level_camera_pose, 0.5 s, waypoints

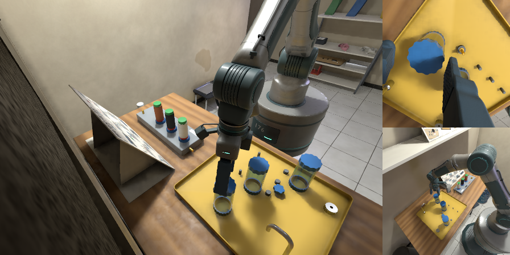R 81 415 322, -1 100 0, 35 0 94, 67. Base. Camera 569, -3 64 77, 100 4 0
R520604331499600500535500594067 B500500500

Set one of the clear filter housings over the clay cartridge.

R521611329
